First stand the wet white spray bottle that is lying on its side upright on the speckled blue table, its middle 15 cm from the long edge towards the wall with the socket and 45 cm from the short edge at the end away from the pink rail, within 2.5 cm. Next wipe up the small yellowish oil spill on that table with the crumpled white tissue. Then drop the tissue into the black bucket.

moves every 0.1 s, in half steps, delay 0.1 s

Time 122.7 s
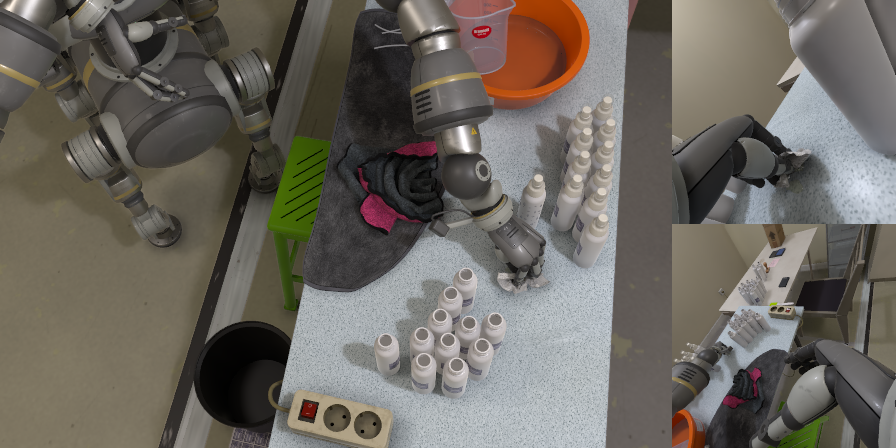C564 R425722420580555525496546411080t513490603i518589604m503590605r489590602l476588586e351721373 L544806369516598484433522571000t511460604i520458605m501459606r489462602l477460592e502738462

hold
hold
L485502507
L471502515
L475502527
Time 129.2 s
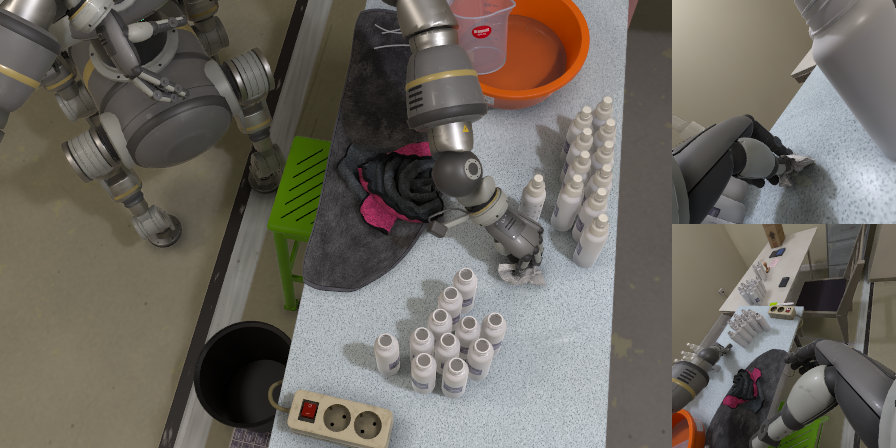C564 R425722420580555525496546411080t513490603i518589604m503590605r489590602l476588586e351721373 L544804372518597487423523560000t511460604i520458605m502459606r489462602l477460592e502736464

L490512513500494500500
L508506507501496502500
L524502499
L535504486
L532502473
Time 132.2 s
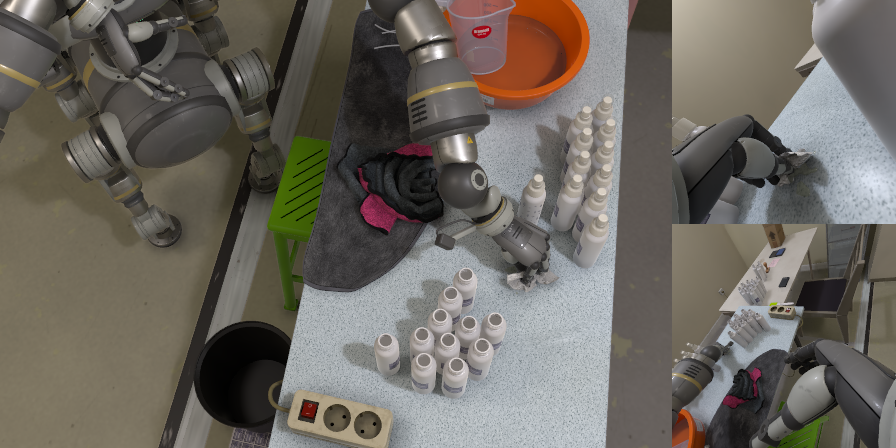C564 R425722420580555525496546411080t513490603i518589604m503590605r489590602l476588586e351721373 L546806370518598488420522556000t511460604i520458606m502459606r489462602l477460592e501740460

L480502530
L503502520
L523502507
L534502489
L535502476
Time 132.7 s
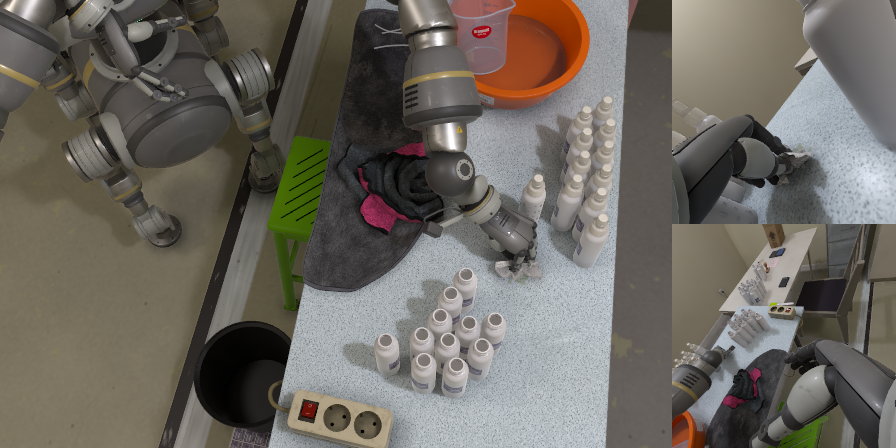C564 R425722420580555525496546411080t513490603i518589604m503590605r489590602l476588586e350721373 L544806375518598488420522556000t511460604i520458606m502459606r489462602l477460592e503738465

L518502471
L497502477
L477502493
L465502507
L476502511
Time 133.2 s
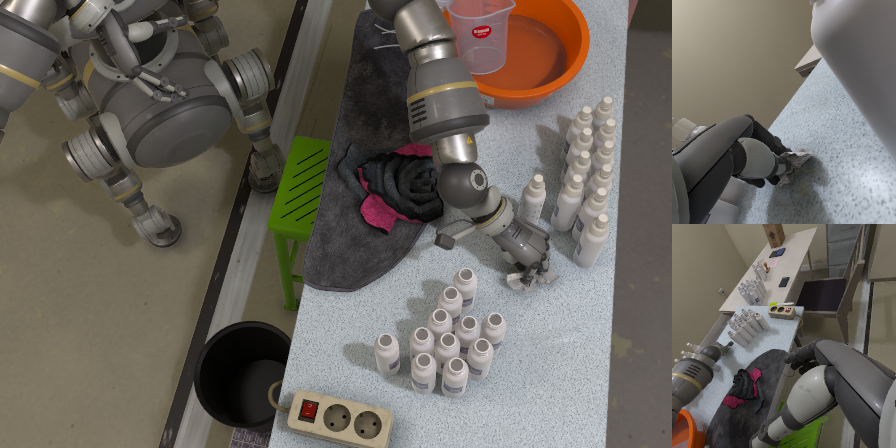C564 R425722420580555525496546411080t513490603i518589604m503590605r489590602l476588586e351721373 L547806369518598488420522556000t511460604i520458606m502459606r489462602l477460592e501740460

hold
hold
L500502500
L500502503
L494502515
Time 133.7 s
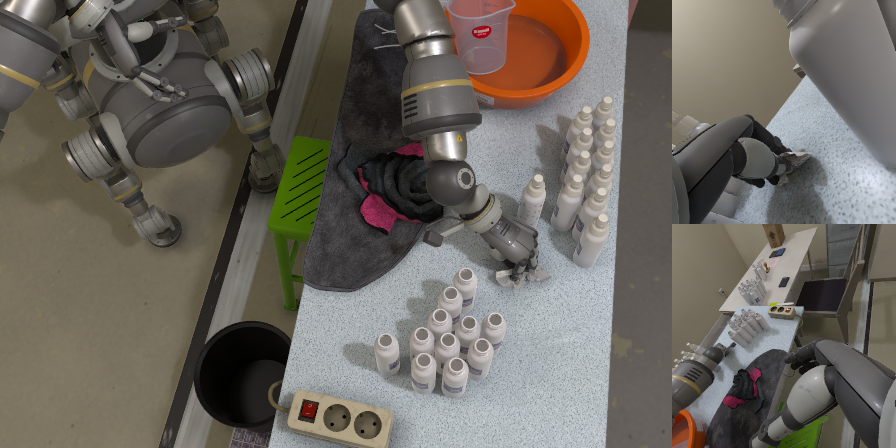C564 R425722420580555525496546411080t513490603i518589604m503590605r489590602l476588586e350721373 L543806371518598488420522556000t511460604i520458606m502459606r489462602l477460592e501739462

L490502526
L501502522
L522502509
L534502489
L536502475
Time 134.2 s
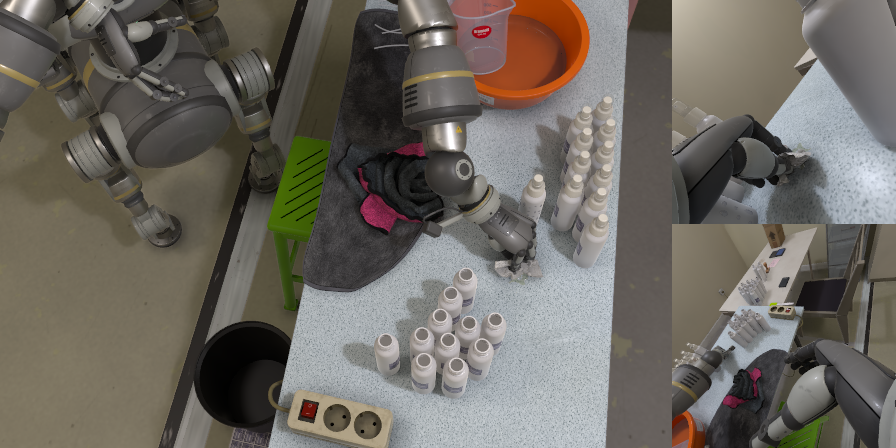C564 R425722420580555525496546411080t513490603i518589604m503590605r489590602l476588586e351721373 L542806375518598488420522556000t511460604i520458606m502459606r489462602l477460592e503738465

L518502471
L499502476
L478502491
L465502510
L467502526
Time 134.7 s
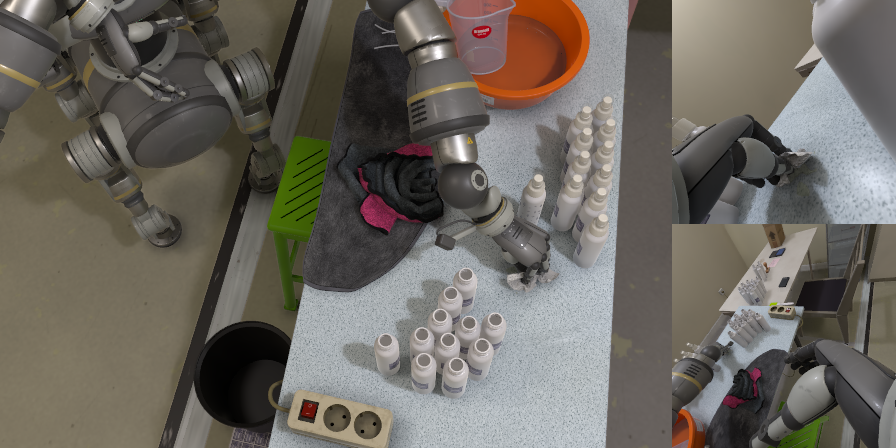C564 R425722420580555525496546411080t513490603i518589604m503590605r489590602l476588586e351721373 L546806369518598488420522556000t511460604i520458606m502459606r489462602l477460592e500740460

L478502530
L501502522
L522502509
L534502492
L535502476
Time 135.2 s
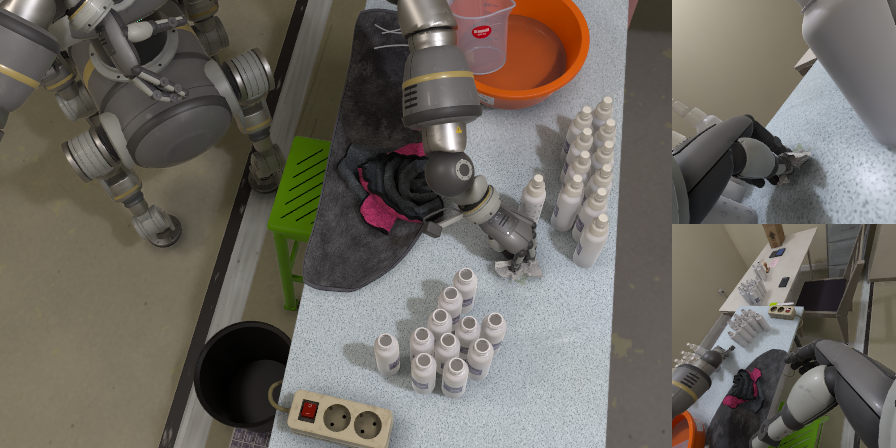C564 R425722420580555525496546411080t513490603i518589604m503590605r489590602l476588586e350721373 L543806375518598488420522556000t511460604i520458606m502459606r489462602l477460592e503738465

L521502471
L500502474
L480502490
L463502508
L467502526
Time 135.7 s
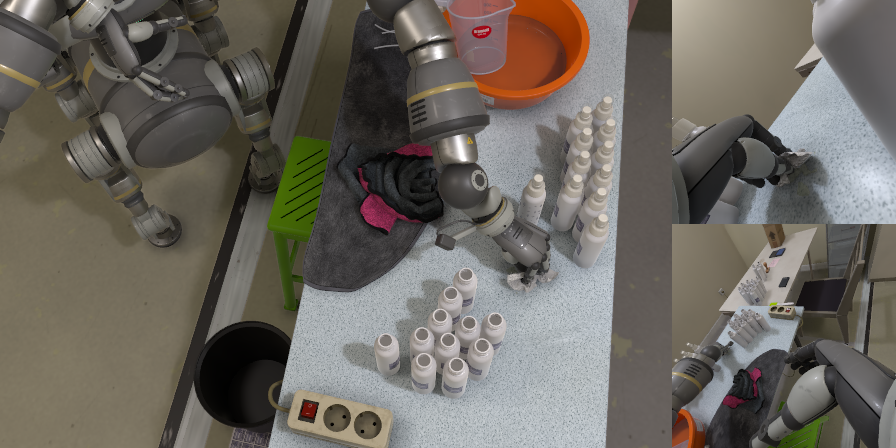C564 R425722420580555525496546411080t513490603i518589604m503590605r489590602l476588586e351721373 L546806369518598488420522556000t511460604i520458606m502459606r489462602l477460592e500740460

L478502530
L500502523
L520502510
L534502492
L536502478
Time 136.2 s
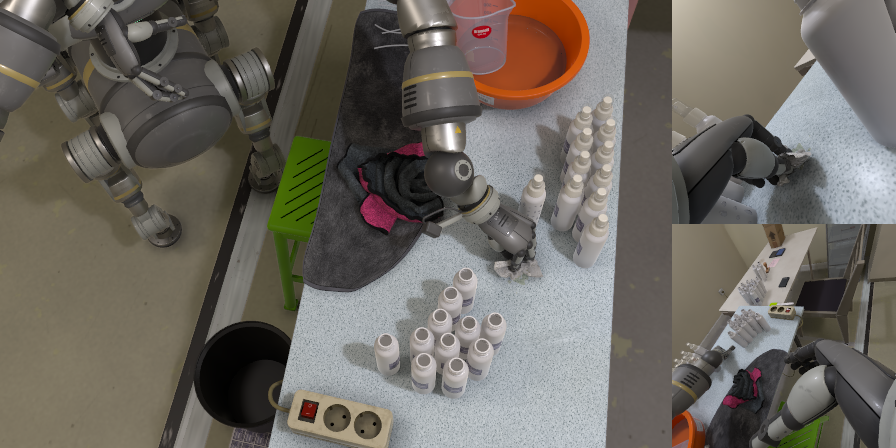C564 R425722420580555525496546411080t513490603i518589604m503590605r489590602l476588586e350721373 L543806375518598488420522556000t511460604i520458606m502459606r489462602l477460592e503737465

L521502471
L500502474
L480502490
L465502507
L467502523e516492531
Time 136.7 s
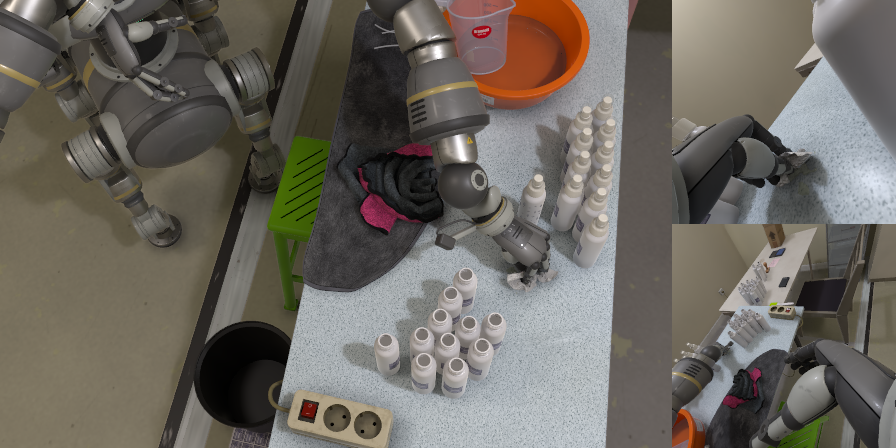C564 R425722420580555525496546411080t513490603i518589604m503590605r489590602l476588586e351721373 L546806369518598488420522556000t511460604i520458606m502459606r489462602l477460592e500739460

L478502530
L498502524
L519502511
L534502492
L536502478
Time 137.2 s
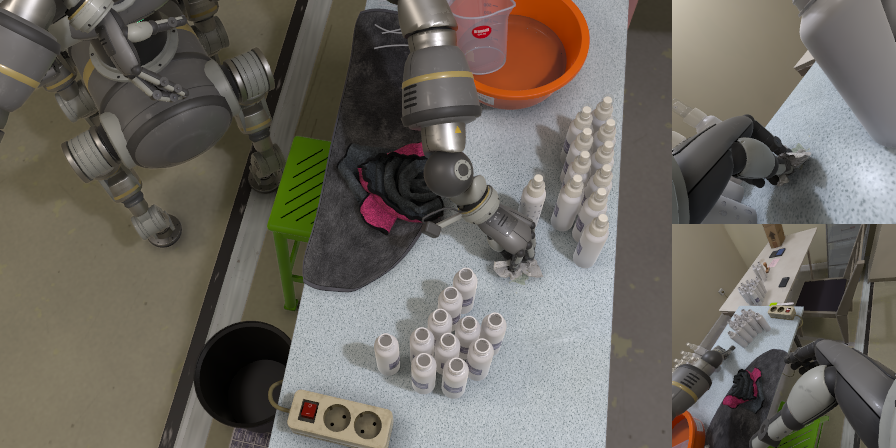C564 R425722420580555525496546411080t513490603i518589604m503590605r489590602l476588586e351721373 L543806375518598488420522556000t511460604i520458606m502459606r489462602l477460592e503738465

L521502471
L503502475
L481502489
L468500504
L476494508
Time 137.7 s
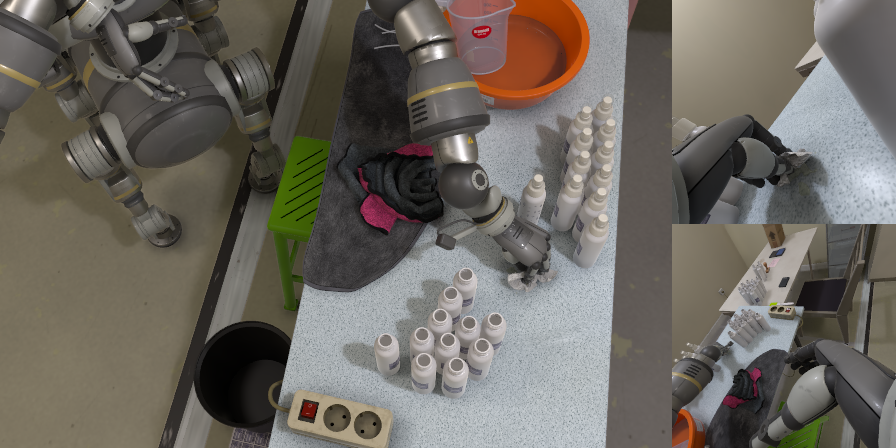C564 R425722420580555525496546411080t513490603i518589604m503590605r489590602l476588586e351721373 L546806369518598488420522556000t511460604i520458606m502459606r489462602l477460592e501740460

L491486502
L504478492500504500500
L511472484500512500500
L516472475500520500500
L521476469500524500500
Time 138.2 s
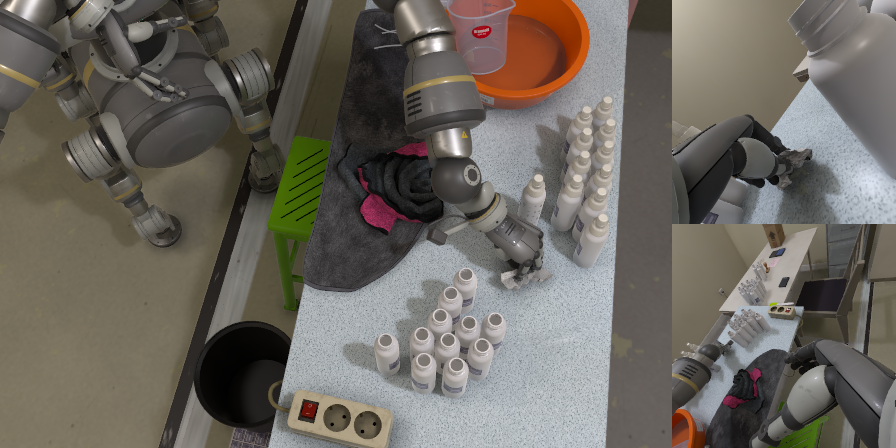C564 R425722420580555525496546411080t513490603i518589604m503590605r489590602l476588586e351721373 L544802369518598487422522559000t511460604i520458606m502459606r489462602l477460592e501737461

L519484473500520500500
L514488479500516500500
L507492490
hold
hold
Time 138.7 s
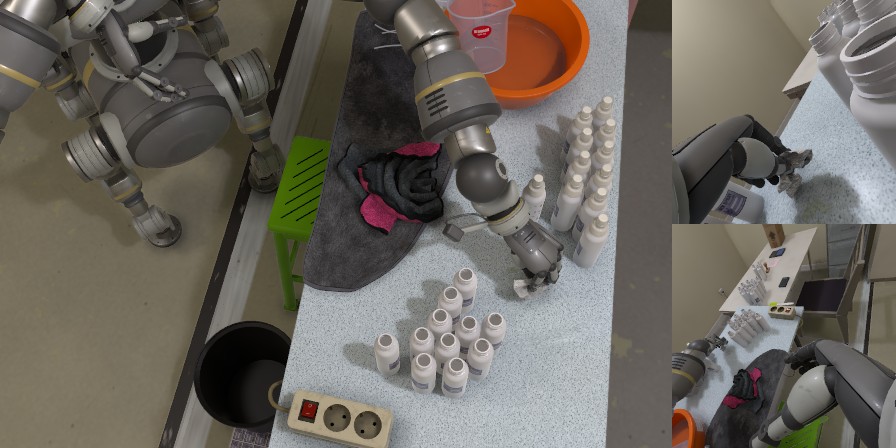C564 R425722420580555525496546411080t513490603i518589604m503590605r489590602l476588586e351721373 L548797362515598485433522571000t511460604i520458605m502459606r489462602l477460592e499739457

hold
hold
hold
hold
hold
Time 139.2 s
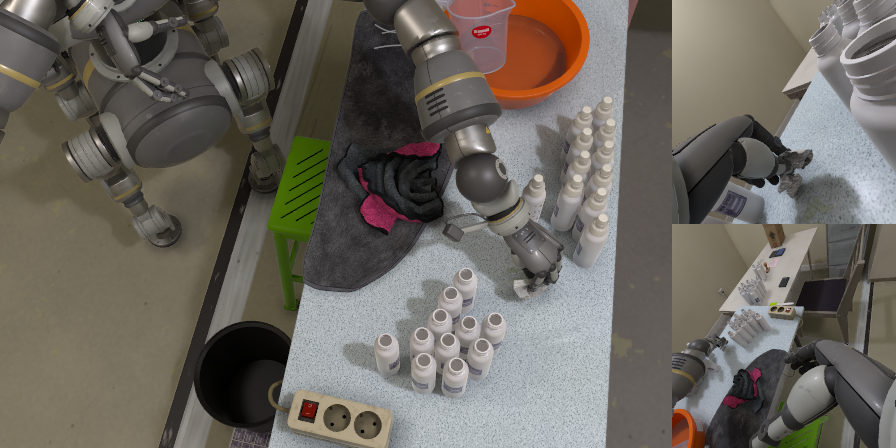C564 R425722420580555525496546411080t513490603i518589604m503590605r489590602l476588586e351721373 L548797362516598485433522571000t511460604i520458605m502459606r489462602l477460592e499739457

hold
L500502500
L491508505
L480516510500496500500
L474520515499494498500
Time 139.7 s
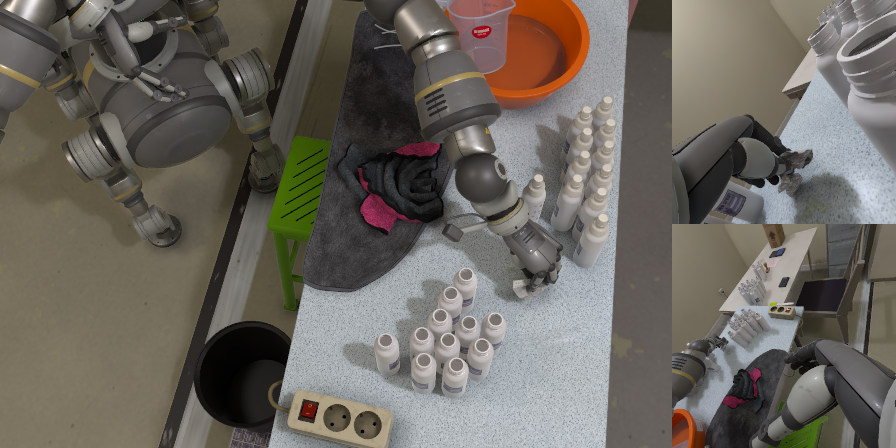C564 R425722420580555525496546411080t513490603i518589604m503590605r489590602l476588586e351721373 L548798363516598485433522571000t511460604i520458605m502459606r489462602l477460592e499739458

L472524516500494500500
L473524518500494500500
L474520515500496500500
L475516514500496500500
L477514513500496500500
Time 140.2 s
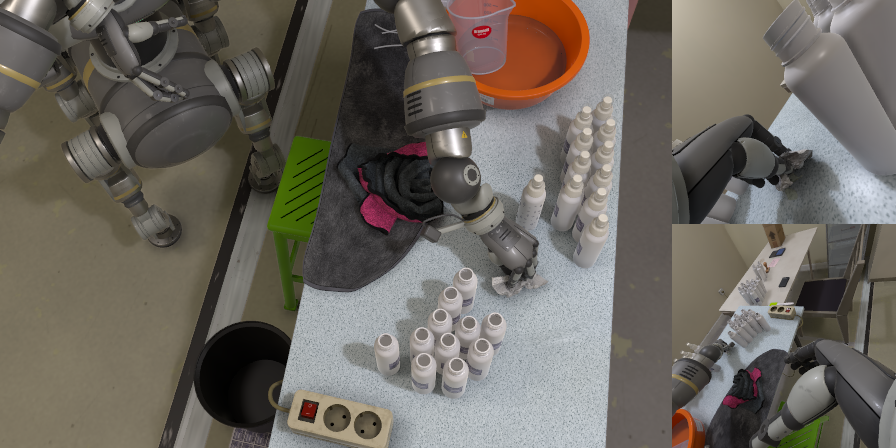C564 R425722420580555525496546411080t513490603i518589604m503590605r489590602l476588586e351721373 L540804367517597485429522567000t511460604i520458605m502459606r489462602l477460592e501737462

L479514511500496500500
L483512508
L500508497
L519506485
L535506473501500502500e488524474
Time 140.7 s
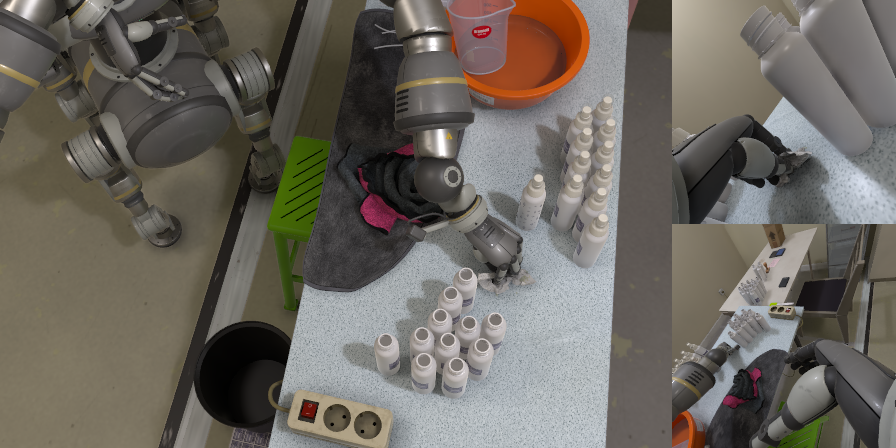C564 R425722420580555525496546411080t513490603i518589604m503590605r489590602l476588586e351721373 L536806369517597485428523565000t511460604i520458605m502459606r489462602l477460592e502737463

L541506471e485534471
L526506485e492524483
L506506501
L486506521
L471506535
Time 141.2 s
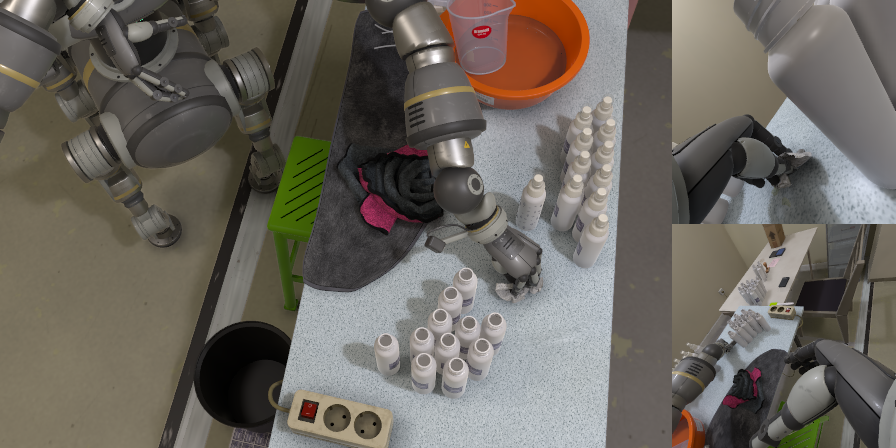C564 R425722420580555525496546411080t513490603i518589604m503590605r489590602l476588586e351721373 L542806365517597485428522565000t511460604i520458605m502459606r489462602l477460592e500742459

L470506533
L481506522
L506506501
L525506483
L536506472
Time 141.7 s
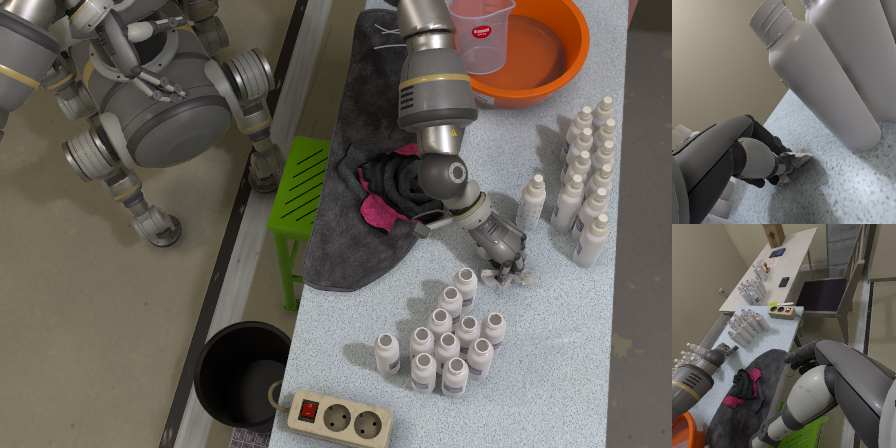C564 R425722420580555525496546411080t513490603i518589604m503590605r489590602l476588586e351721373 L538806370517597485428523565000t511460604i520458605m502459606r489462602l477460592e503739465

L535506473
L519506488
L499506508
L480506526
L468506534
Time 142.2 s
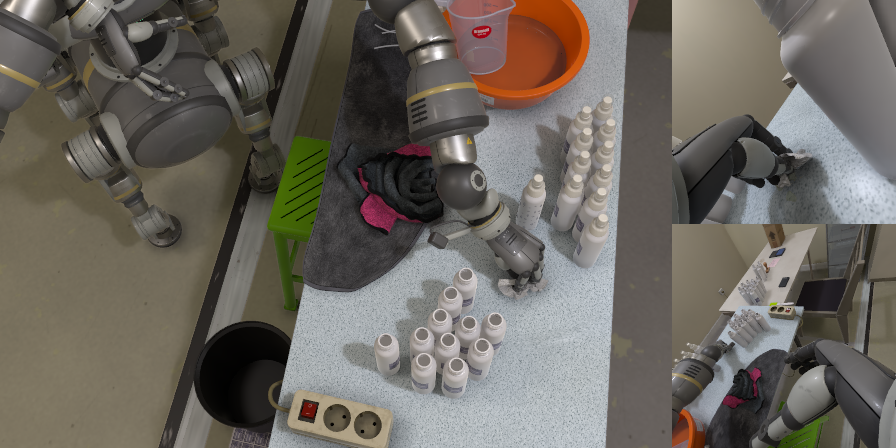C564 R425722420580555525496546411080t513490603i518589604m503590605r489590602l476588586e351721373 L544806367517597485428522565000t511460604i520458605m501459606r489462602l477460592e501741461

L475506530
L489506516
L512506496
L531506478
L538506474
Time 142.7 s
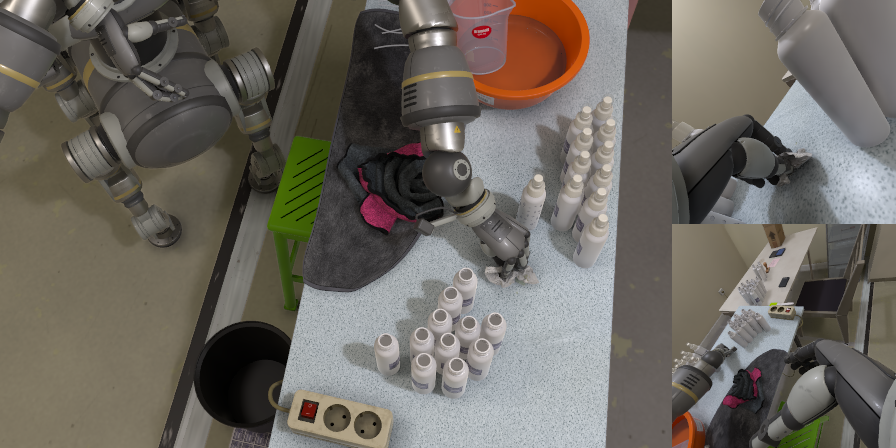C564 R425722420580555525496546411080t513490603i518589604m503590605r489590602l476588586e351721373 L540806371517597485428523565000t511460604i520458605m502459606r489462602l477460592e503739466

L533506477
L514506495
L491506515
L475506530
L467506536
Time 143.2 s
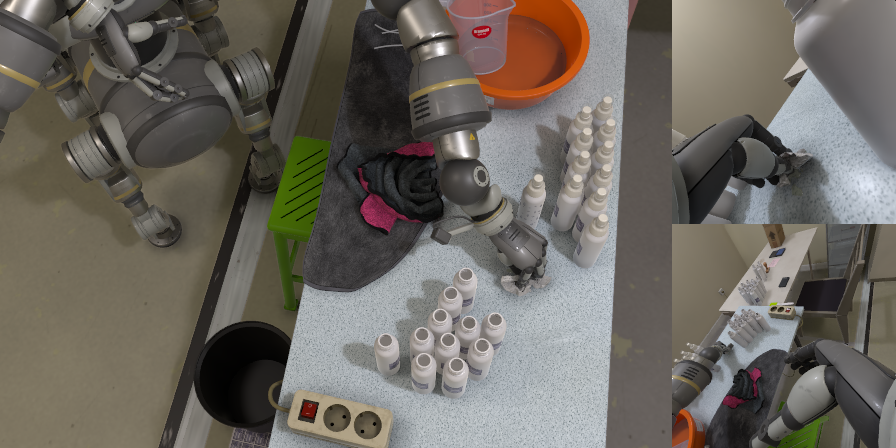C564 R425722420580555525496546411080t513490603i518589604m503590605r489590602l476588586e351721373 L545806368517597485428522565000t511460604i520458605m501459606r489462602l477460592e502740462

L480506526
L497506510
L519506488
L536506475
L536506472
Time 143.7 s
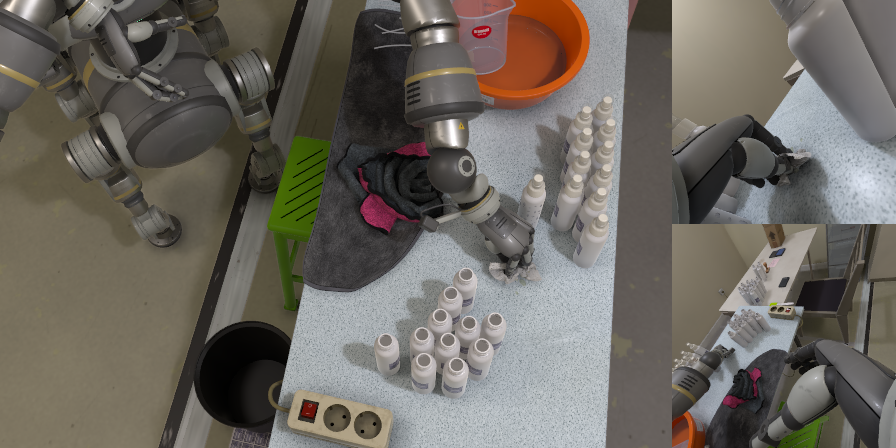C564 R425722420580555525496546411080t513490603i518589604m503590605r489590602l476588586e351721373 L542806372517597485428522565000t511460604i520458605m502459606r489462602l477460592e504739466

L527506482
L504506502
L483506521
L472506532
L468506534
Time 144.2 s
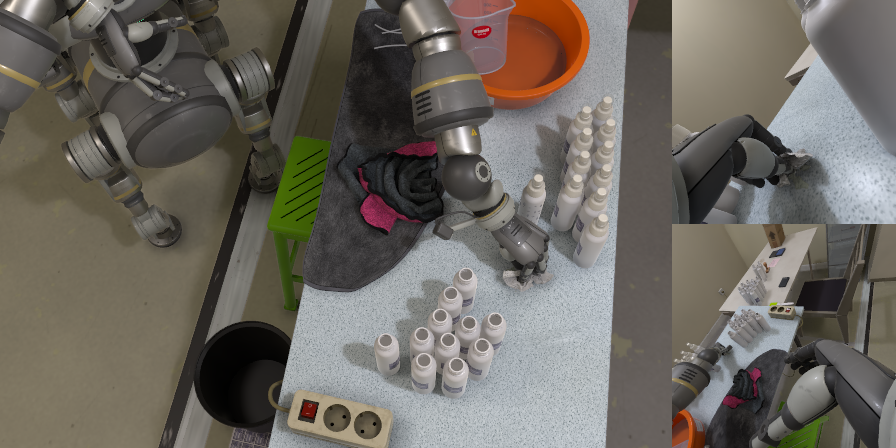C564 R425722420580555525496546411080t513490603i518589604m503590605r489590602l476588586e351721373 L545806370517597485428522565000t511460604i520458605m501459606r489462602l477460592e503740464

L480506523
L492506509
hold
hold
hold
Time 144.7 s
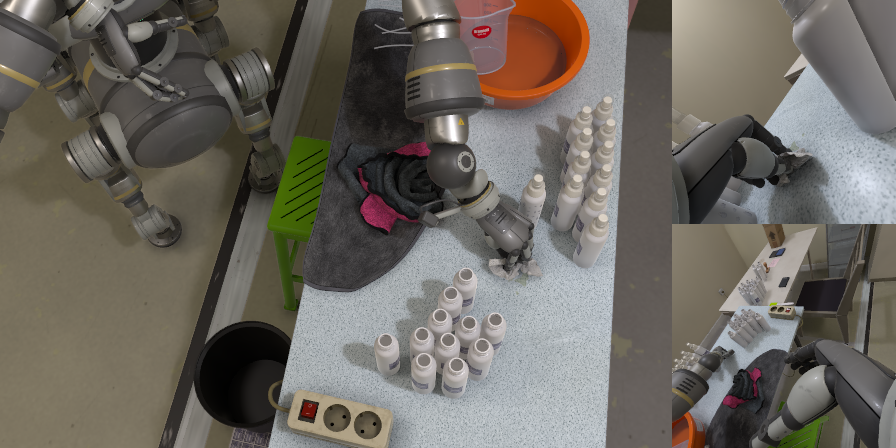C564 R425722420580555525496546411080t513490603i518589604m503590605r489590602l476588586e351721373 L541806375517597485428523565000t511460604i520458605m501459606r489462602l477460592e505738469

hold
L503506498
L511506491
L524506479
L533506467
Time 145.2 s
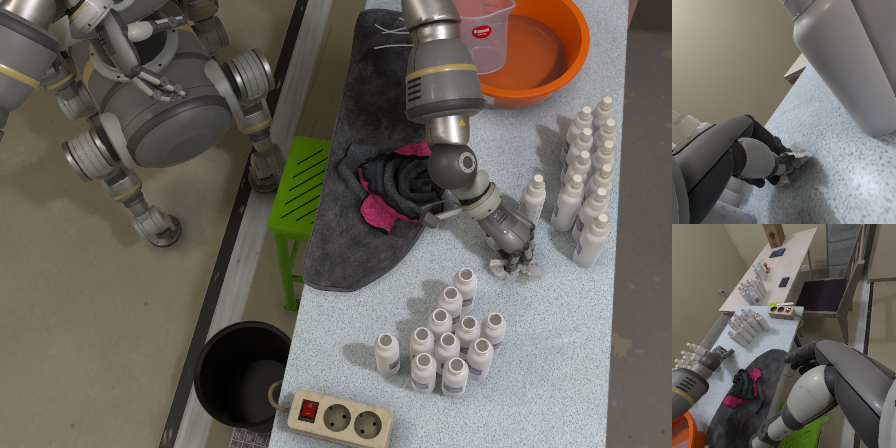C564 R425722420580555525496546411080t513490603i518589604m503590605r489590602l476588586e351721373 L542806374517597485428522565000t511460604i520458605m502459606r489462602l477460592e504738468

L528506468
L515506481
L492506503
L473506521
L464506528
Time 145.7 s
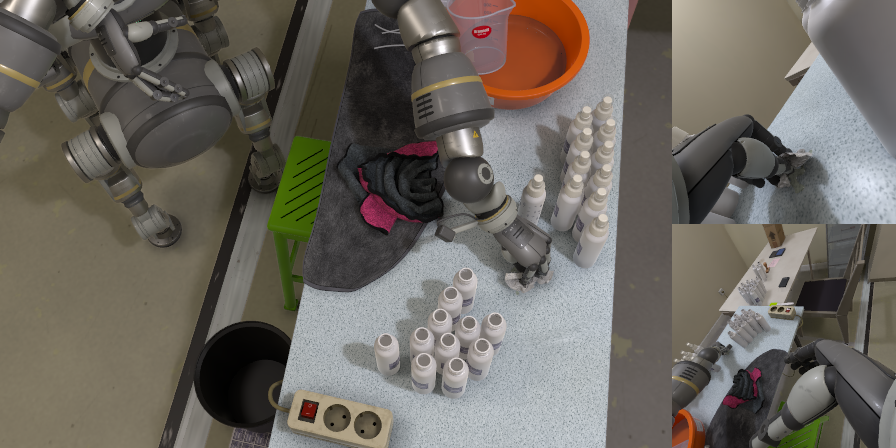C564 R425722420580555525496546411080t513490603i518589604m503590605r489590602l476588586e351721373 L547806369517597486427522565000t511460604i520458605m501459606r489462602l477460592e502740462

L467506526
L486506508
L507506490
L524506472
L533506464
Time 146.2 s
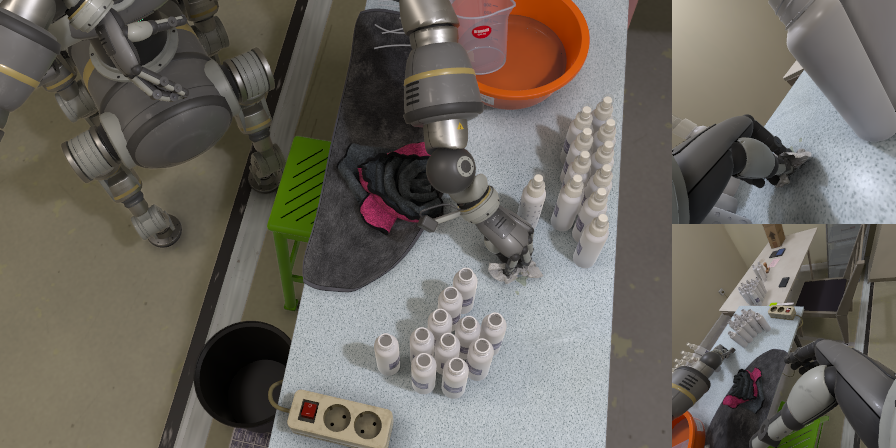C564 R425722420580555525496546411080t513490603i518589604m503590605r489590602l476588586e351721373 L541806372517597485428522565000t511460604i520458605m502459606r489462602l477460592e504738466

L525506473
L509506488
L486506508
L467506523
L464506528
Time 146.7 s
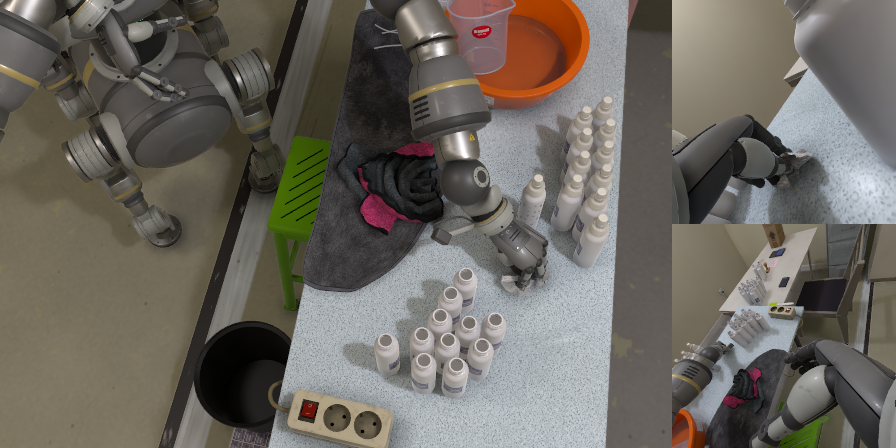C564 R425722420580555525496546411080t513490603i518589604m503590605r489590602l476588586e351721373 L545806368517597486427522565000t511460604i520458605m501459606r489462602l477460592e501739461

L471506522
L492506503
L512506483
L528506468
L533506464
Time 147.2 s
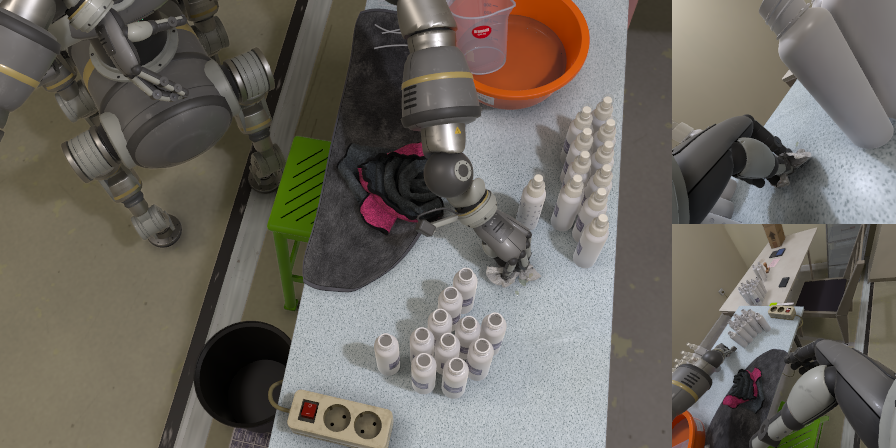C564 R425722420580555525496546411080t513490603i518589604m503590605r489590602l476588586e351721373 L540806371517597486428522565000t511460604i520458605m502459606r489462602l477460592e503738464

L520506477
L501506494
L478506514e511498521
L464506528
L465506527
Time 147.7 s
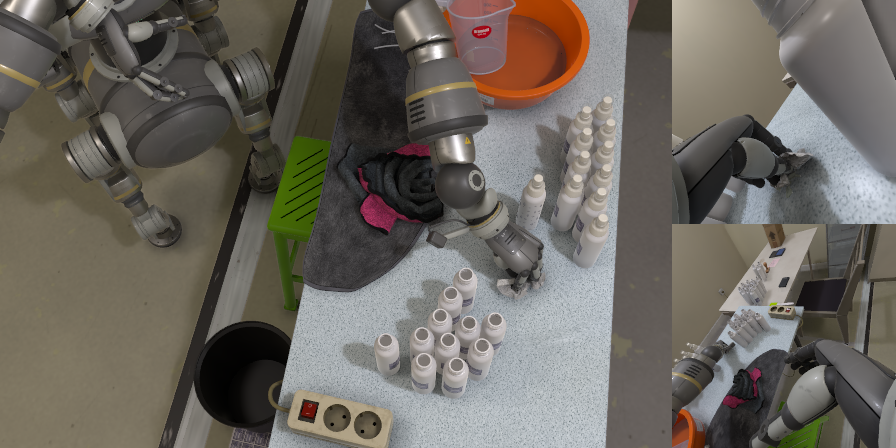C564 R425722420580555525496546411080t513490603i518589604m503590605r489590602l476588586e351721373 L542806367517597486428522565000t511460604i520458605m501459606r489462602l477460592e501740461

L477506515
L499506496
L520506477
L530506467
L530506467e483526465
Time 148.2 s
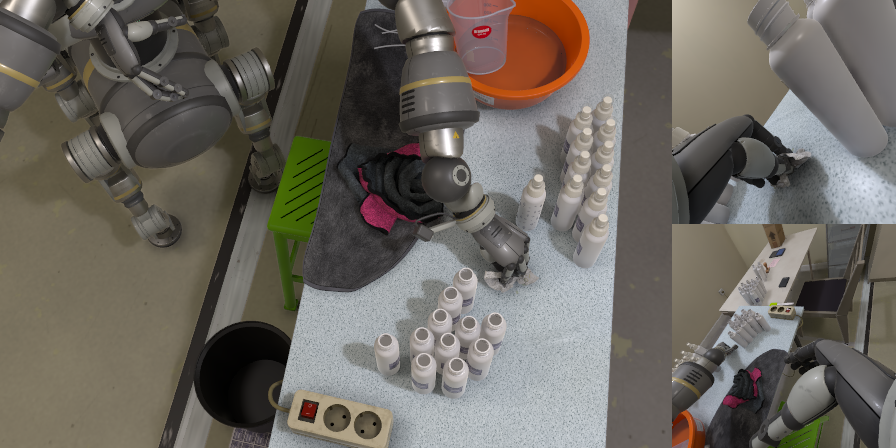C564 R425722420580555525496546411080t513490603i518589604m503590605r489590602l476588586e351721373 L539806368517597485427522565000t511460604i520458605m502459606r489462602l477460592e502739462

L515506483e493522485
L494506502e505510509
L475506520
L462506529
L468506524
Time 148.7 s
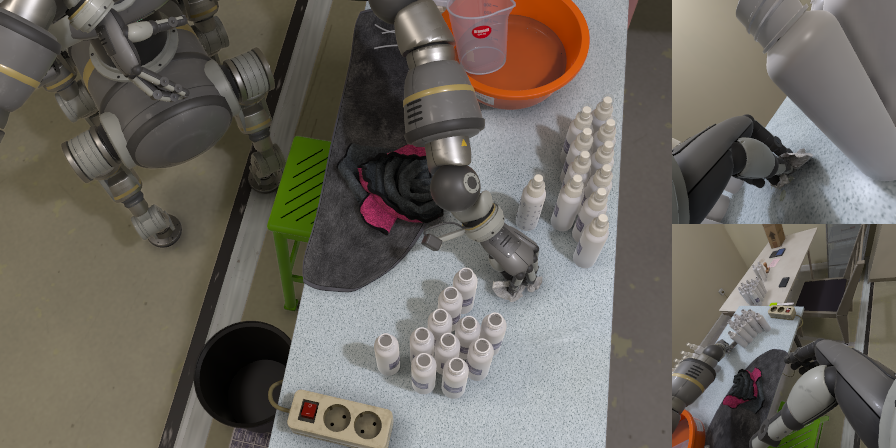C564 R425722420580555525496546411080t513490603i518589604m503590605r489590602l476588586e351721373 L540806366517597485428522565000t511460604i520458605m501459606r489462602l477460592e501741461

L481504512
L491496505
L500484500
L515474491500502500500
L529472482500506500500
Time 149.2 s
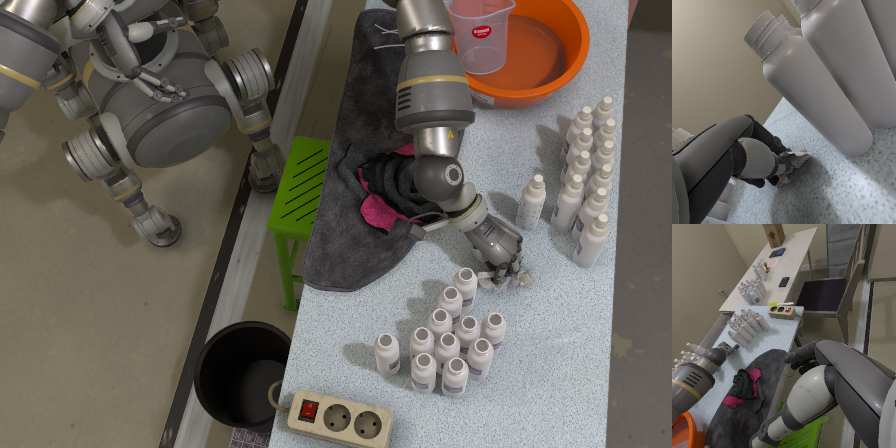C564 R425722420580555525496546411080t513490603i518589604m503590605r489590602l476588586e351721373 L536805369517598486428522565000t511460604i520458605m502459606r489462602l477460592e503739465

L540476477500508500500
L546480475500510500500
L540484477500508500500
L531486481500506500500
L517492489
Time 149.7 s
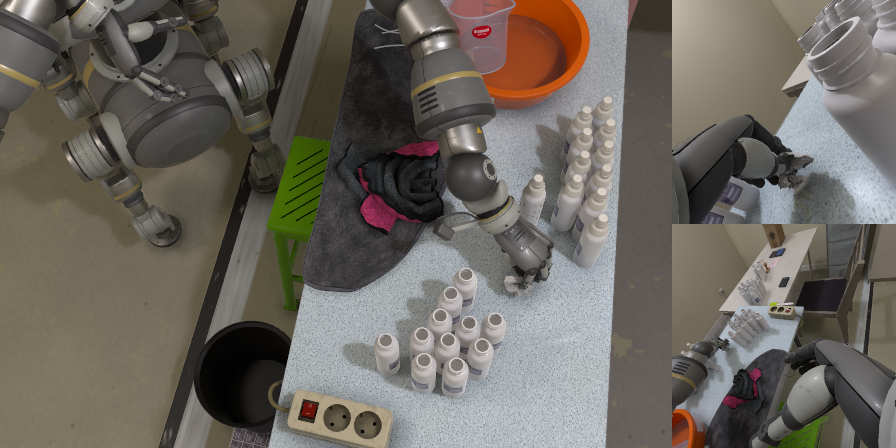C564 R425722420580555525496546411080t513490603i518589604m503590605r489590602l476588586e351721373 L546798364516598485432522570000t511460604i520458605m501459606r489462602l477460592e500739460

hold
hold
L500500500
hold
hold
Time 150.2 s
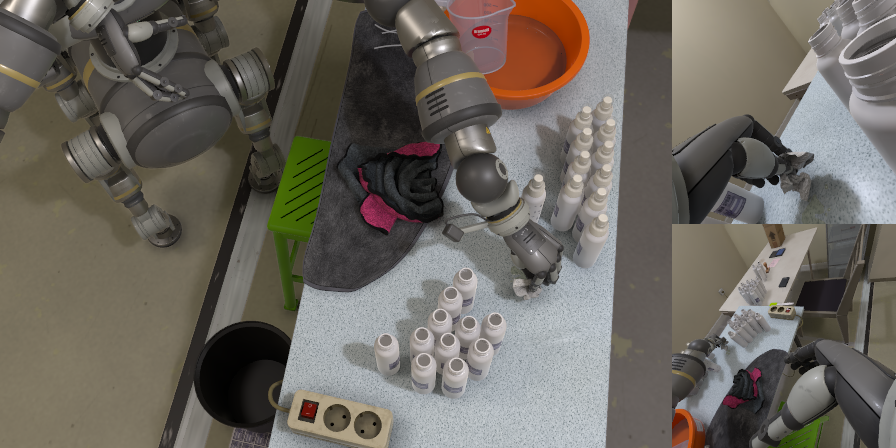C564 R425722420580555525496546411080t513490603i518589604m503590605r489590602l476588586e351721373 L548797362516598484433522571000t511460604i520458605m501459606r489462602l477460592e499740458

hold
hold
hold
hold
L495506509
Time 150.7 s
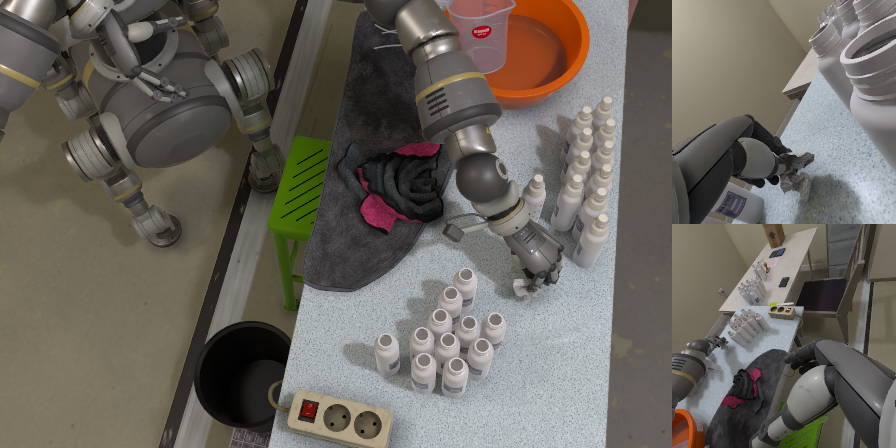C564 R425722420580555525496546411080t513490603i518589604m503590605r489590602l476588586e351721373 L548797362516598484433522571000t511460604i520458605m501459606r489462602l477460592e499740458

L489512521
L485516529
L482518529
L480518523
L479518516
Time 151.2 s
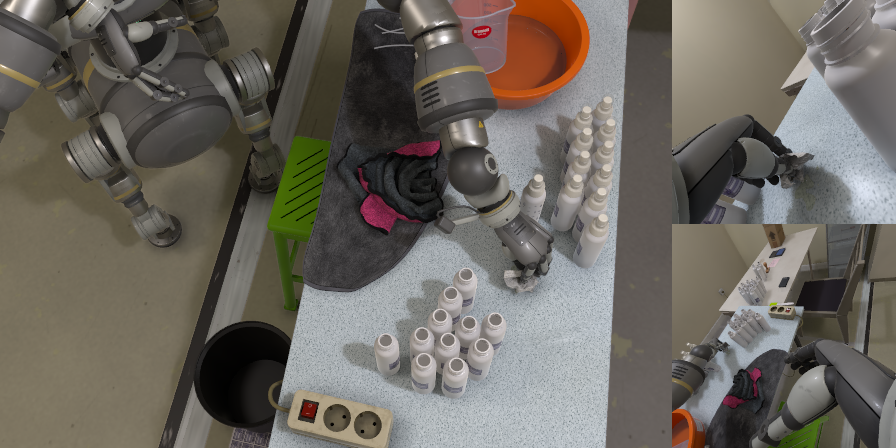C564 R425722420580555525496546411080t513490603i518589604m503590605r489590602l476588586e351721373 L545800368516598484433522571000t511460604i520458605m501459606r489462602l477460592e503739464

L478516501
L478516491
L479516489
L482512493
L488506507
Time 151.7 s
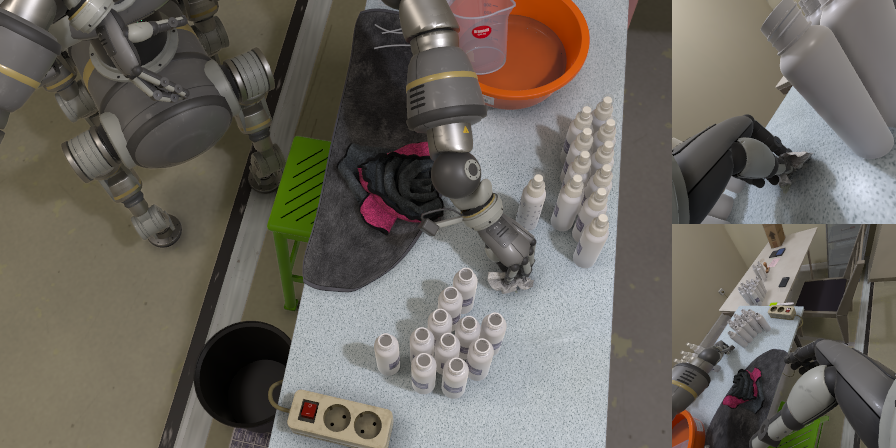C564 R425722420580555525496546411080t513490603i518589604m503590605r489590602l476588586e351721373 L539805368516598485433522571000t511460604i520458605m501459606r489462602l477460592e503739465

L493502520
L505500524
L516498518
L522500506
L528500496
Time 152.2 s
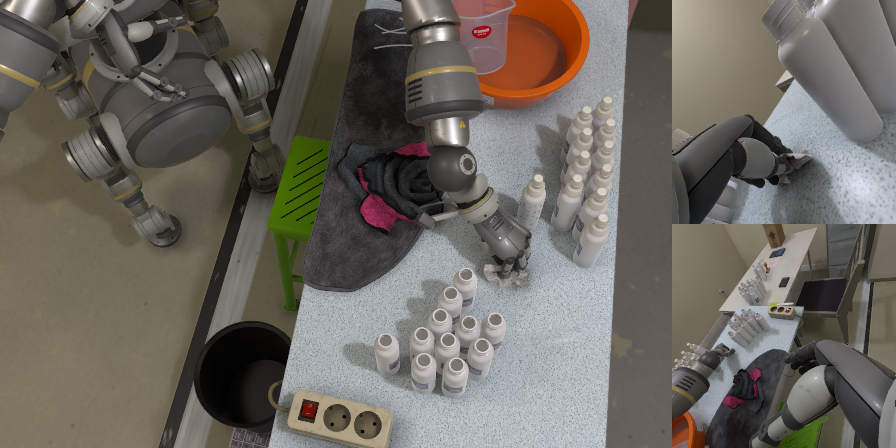C564 R425722420580555525496546411080t513490603i518589604m503590605r489590602l476588586e351721373 L539805372516598484433522571000t511460604i520458605m501459606r489462602l477460592e505739468

L525502486
L519500478
L508500474
L498500474
L490500480
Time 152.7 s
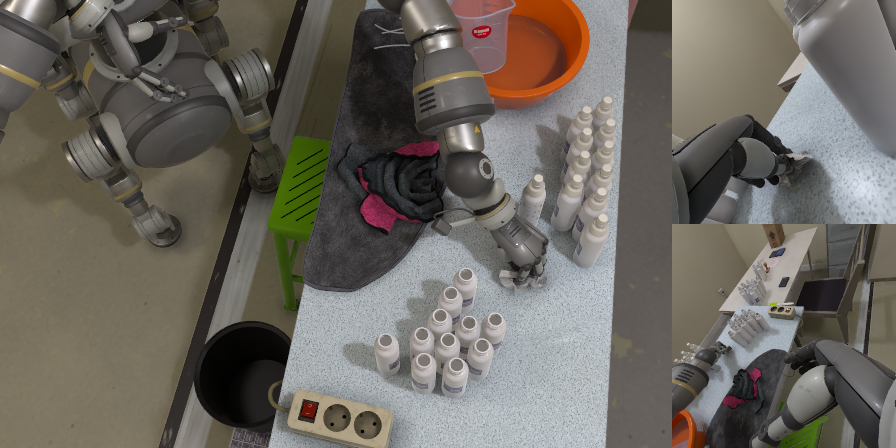C564 R425722420580555525496546411080t513490603i518589604m503590605r489590602l476588586e351721373 L545805369516598485433522571000t511460604i520458605m501459606r489462602l477460592e502741463

L481500489
L476500501
L475498510
L480500520
L487502525
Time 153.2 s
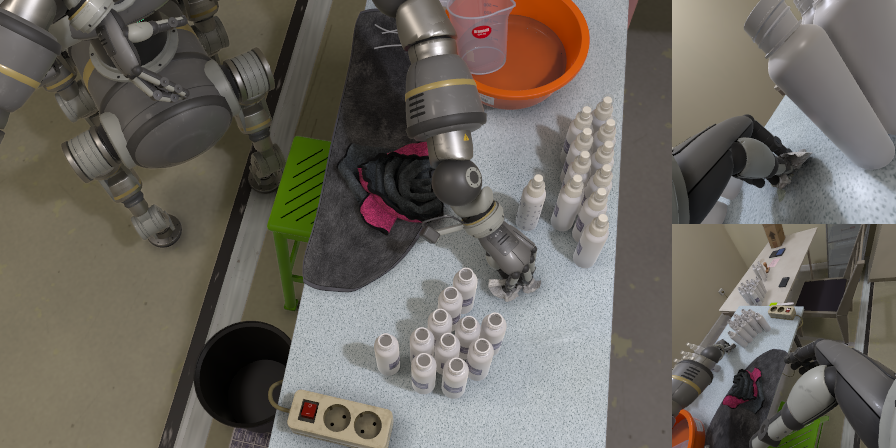C564 R425722420580555525496546411080t513490603i518589604m503590605r489590602l476588586e351721373 L539805366516598484433522571000t511460604i520458605m501459606r489462602l477460592e502740462

L497500525
L506500521
L517500515
L525500506
L526500495
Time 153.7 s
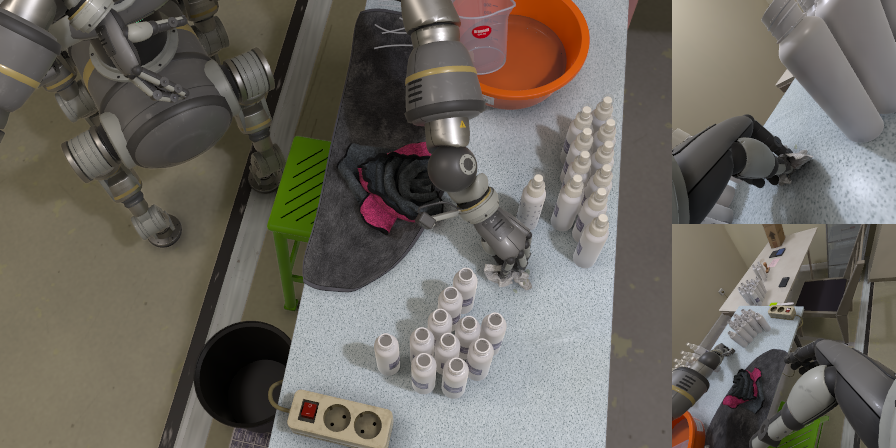C564 R425722420580555525496546411080t513490603i518589604m503590605r489590602l476588586e351721373 L539805372516598484433522571000t511460604i520458605m501459606r489462602l477460592e504738468

L522502483
L516500475
L508500474
L496500475
L487500480
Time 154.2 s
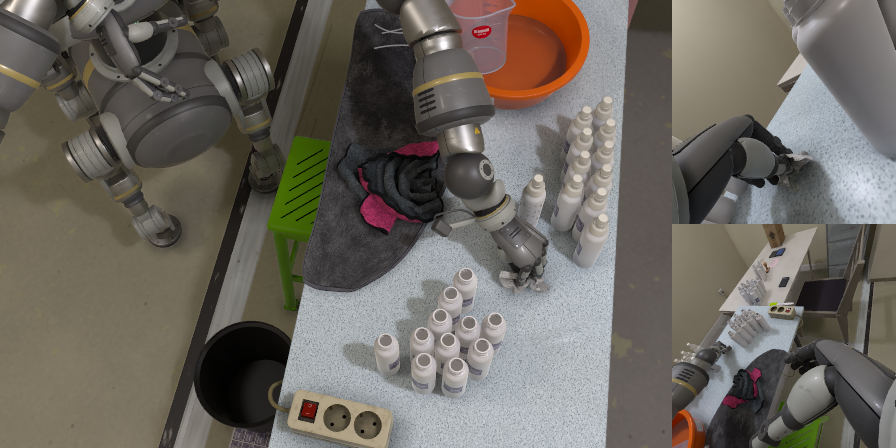C564 R425722420580555525496546411080t513490603i518589604m503590605r489590602l476588586e351721373 L545805367516598484433522571000t511460604i520458605m501459606r489462602l477460592e502740462

L478500491
L474500502
L475498514e513498523
L481500522e515498529
L490502526
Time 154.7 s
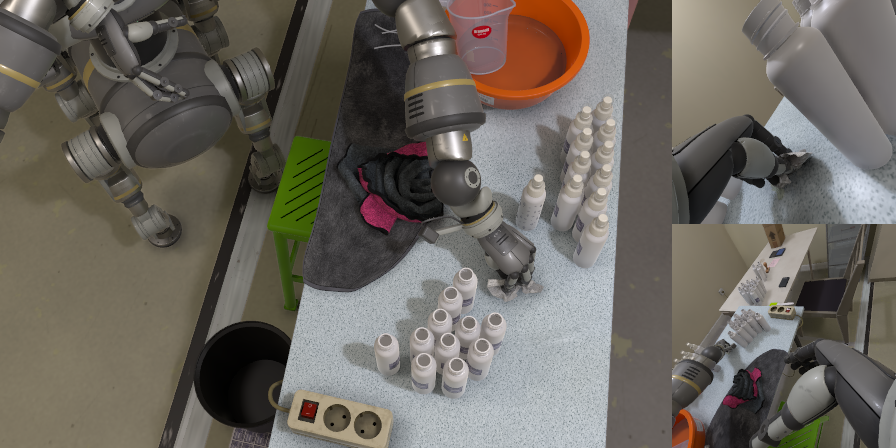C564 R425722420580555525496546411080t513490603i518589604m503590605r489590602l476588586e351721373 L539805366516598484433522571000t511460604i520458605m501459606r489462602l477460592e502740463

L497498525
L509498521
L521502514
L527502502
L527500492
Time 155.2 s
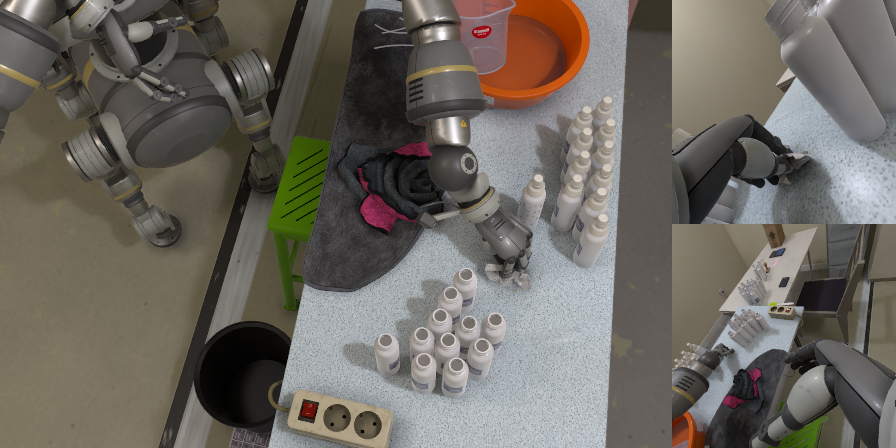C564 R425722420580555525496546411080t513490603i518589604m503590605r489590602l476588586e351721373 L539805372516598484433522571000t511460604i520458605m501459606r489462602l477460592e505739468

L521500481
L515500476
L508500484
hold
hold
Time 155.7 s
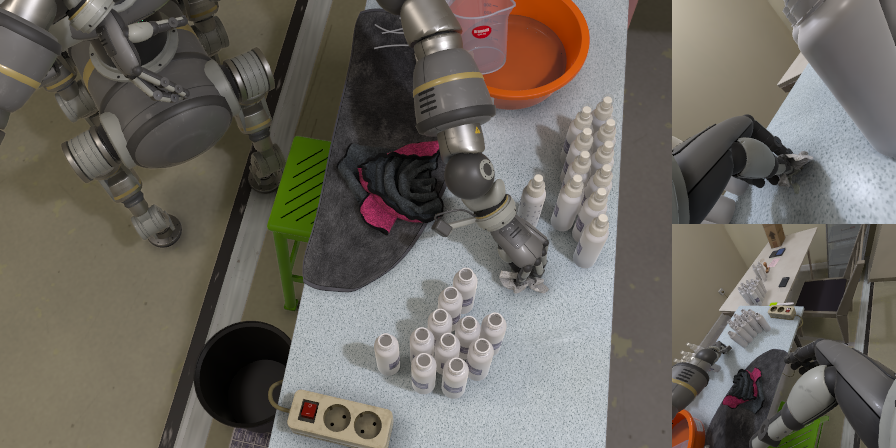C564 R425722420580555525496546411080t513490603i518589604m503590605r489590602l476588586e351721373 L545805368515598485433522571000t511460604i520458605m501459606r489462602l477460592e502741463

hold
hold
L497500490
L493500480
L484500482
